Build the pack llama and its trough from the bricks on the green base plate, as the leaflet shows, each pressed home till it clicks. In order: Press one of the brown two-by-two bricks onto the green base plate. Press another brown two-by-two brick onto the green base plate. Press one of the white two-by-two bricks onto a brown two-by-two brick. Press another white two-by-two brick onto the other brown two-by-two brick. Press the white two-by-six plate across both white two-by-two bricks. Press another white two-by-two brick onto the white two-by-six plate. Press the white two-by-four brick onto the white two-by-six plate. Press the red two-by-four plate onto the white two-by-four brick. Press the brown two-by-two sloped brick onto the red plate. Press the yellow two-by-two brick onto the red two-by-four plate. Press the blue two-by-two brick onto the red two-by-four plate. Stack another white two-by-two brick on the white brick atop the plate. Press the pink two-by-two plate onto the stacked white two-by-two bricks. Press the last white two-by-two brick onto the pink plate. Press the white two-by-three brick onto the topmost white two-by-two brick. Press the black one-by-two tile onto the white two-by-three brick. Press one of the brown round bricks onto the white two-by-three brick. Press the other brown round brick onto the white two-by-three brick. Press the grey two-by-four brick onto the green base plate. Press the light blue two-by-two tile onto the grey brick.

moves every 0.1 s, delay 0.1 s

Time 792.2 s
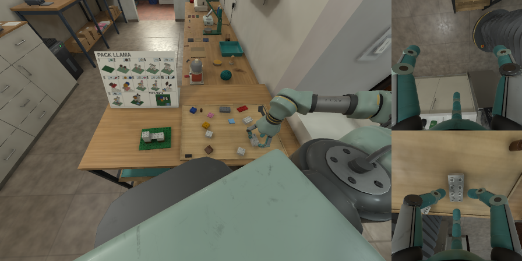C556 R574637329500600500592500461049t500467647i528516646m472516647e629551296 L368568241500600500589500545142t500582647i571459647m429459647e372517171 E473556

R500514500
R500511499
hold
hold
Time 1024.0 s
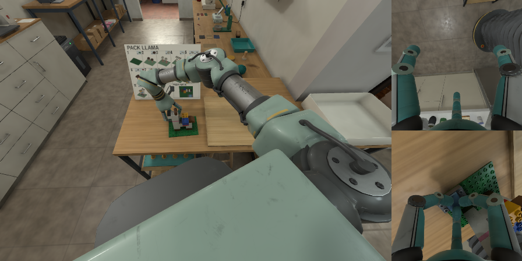C556 R470639367532595501556482419010t500486633i510506633m489506632e514557345 L369567240500600500589500545142t500582647i571459647m429459647e374517170 E473556

R502500500t500505500i496497500m504498500
R501501499t500505500i495497500m504498500
R501505499t500505500m504498500
R501510499t500505499m504497500
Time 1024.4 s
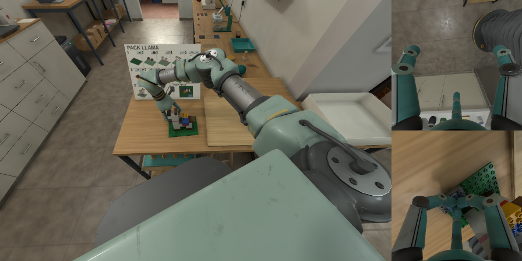C556 R470639367532595501556482419001t500491633i506504633m492505633e514557345 L369567240500600500589500545142t500582647i571459647m429459647e373517170 E473556

R502513499t500502498i496497496m503498497
R503515499t500506496i491495493m507495494
R503514499t500508494i487492489m511493491
R503512498m511492492
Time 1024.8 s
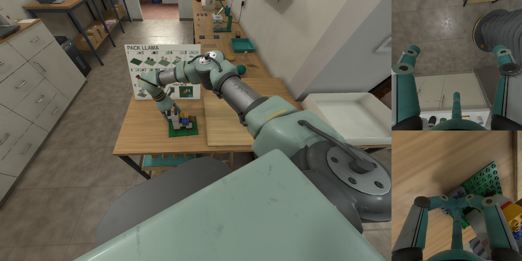C556 R469641368531595502556483419000t500493631i506504633m494505631e513559345 L369567241500600500589500545142t500582647i571459647m429459647e373517171 E473556

R503507498
R503502498
R503496499
R503491499
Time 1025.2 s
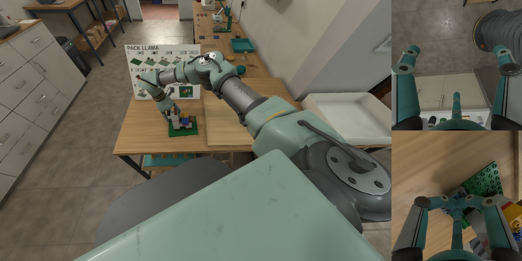C556 R469641368531595501556483419000t500494631i505504632m494505631e513558345 L369567241500600500589500545142t500582647i571459647m429459647e373517172 E473556

R503490499
hold
hold
hold
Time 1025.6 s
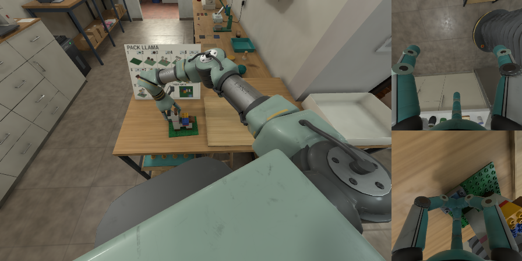C556 R470639367532595501556482419000t500493632i505503633m494504632e514557344 L369567240500600500589500545142t500582647i571459647m429459647e374517170 E473556

hold
hold
R497495504t500507495i488493491m510494492
R492490509t500493508i502501506m497502507
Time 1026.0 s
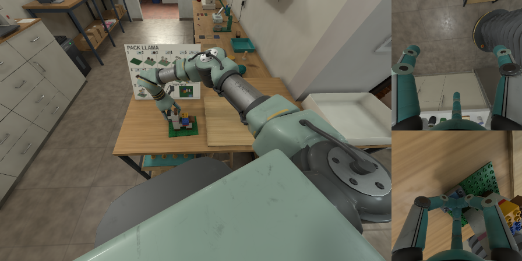C556 R470639367532595501556482419000t500493632i505503633m494504632e513557345 L369567240500600500589500545142t500582647i571459647m429459647e373517170 E473556

R487483515t500457519i537521519m462521519
R484478517t500432515i560534514m440534515
R487476514t500441508i560534506m441534506
R492475508t500463497i539523496m462522496
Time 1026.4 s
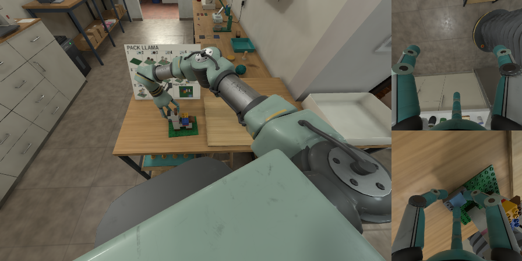C556 R466634371532595501556482419091t500444651i544525652m454526652e507555342 L369567240500600500589500545142t500582647i571459647m429459647e373517170 E473556

R494468501t500484496m484509495
R492457496m495503498
R485443491t500496499
R479432487
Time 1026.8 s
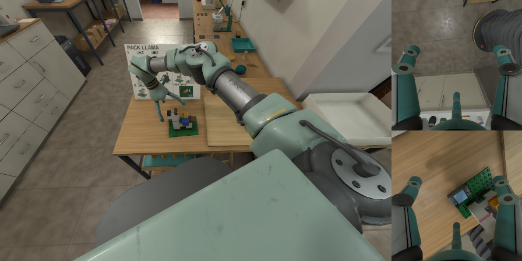C556 R463625372532595501556482419142t500419647i571541647m429541647e506548341 L369567240500600500589500545142t500582647i571459647m429459647e374517170 E473556

R473424484
R471421483
R471422482
R472427483
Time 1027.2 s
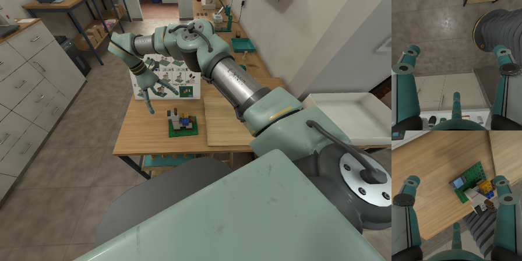C556 R456606369532595501556483419142t500418647i571541647m429541647e501537338 L369567240500600500589500545142t500582647i571459647m429459647e374517170 E473556

R478443485
R483462488
R491480492
hold
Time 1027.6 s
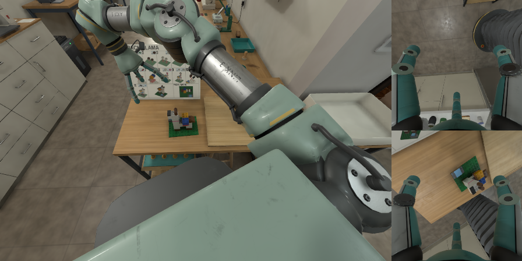C556 R448587365532595501556482419142t500418647i571541647m429541647e492528330 L369567240500600500589500545142t500582647i571459647m429459647e374517171 E473556

hold
hold
hold
hold
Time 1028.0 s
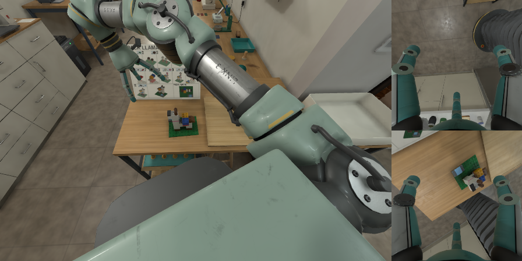C556 R446585364532595501556482419142t500418647i571541647m429541647e490527328 L369567240500600500589500545142t500582647i571459647m429459647e374517170 E473556

hold
R503499498
R504499498
hold
R504499498
hold
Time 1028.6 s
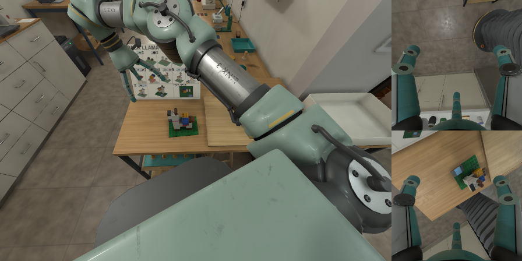C556 R447585364532595501556482419142t500418647i571541647m429541647e490527329 L369567240500600500589500545142t500582647i571459647m429459647e374517170 E473556

hold
hold
hold
hold
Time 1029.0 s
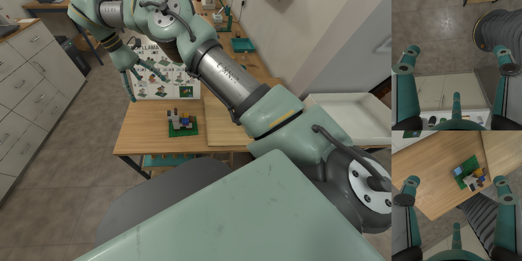C556 R447585364532595501556482419142t500418647i571541647m429541647e490527329 L369567240500600500589500545142t500582647i571459647m429459647e374517170 E473556

hold
hold
hold
hold
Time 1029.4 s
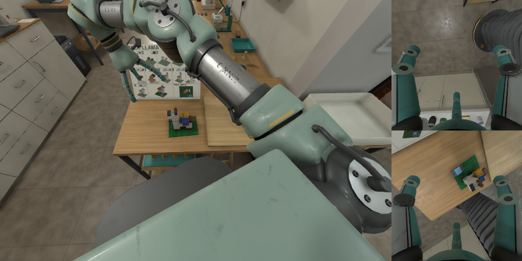C556 R447585364532595501556482419142t500418647i571541647m429541647e490527329 L369567240500600500589500545142t500582647i571459647m429459647e374517170 E473556

done
